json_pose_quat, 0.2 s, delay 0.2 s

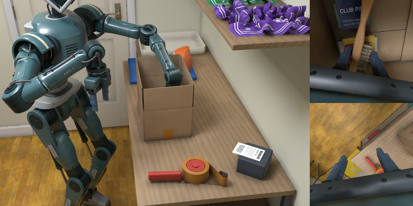R 411 -312 1128, 0 0 -100, -1 100 0, 70. L 558 55 879, -2 -1 -100, -20 98 0, 45. Base. Camera 1046 -1283 1828, -34 78 -53, 92 39 -1
{"right": {"position": [0.411, -0.312, 1.128], "rotation": [0.002, -0.006, 1.000, 0.001], "gripper": 0.070}, "left": {"position": [0.558, 0.055, 0.879], "rotation": [0.008, 0.099, -0.995, 0.002], "gripper": 0.045}, "base": [0.000, 0.000, 0.000]}

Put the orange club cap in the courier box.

{"right": {"position": [0.410, -0.312, 1.129]}, "left": {"position": [0.558, 0.054, 0.896], "rotation": [0.008, 0.097, -0.995, 0.003]}}
